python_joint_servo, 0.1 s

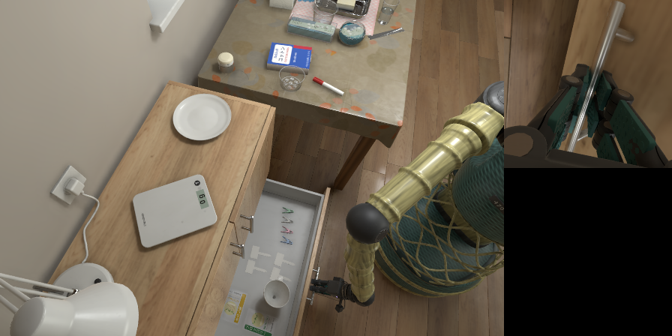R joints 79 -8 22 84 -124 -66 79, 654 -59 74, 49 -49 -72, 51 -51 70, 11. Torso joints 378. Camera 974 -56 1518, -21 -41 -89, -89 46 0
arm.servo_j([1.373, -0.145, 0.380, 1.462, -2.160, -1.151, 1.375])
arm.gripper.move(0.011)
torso.move(0.378)

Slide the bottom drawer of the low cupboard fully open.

arm.servo_j([1.377, -0.149, 0.387, 1.475, -2.157, -1.154, 1.380])
arm.gripper.move(0.000)
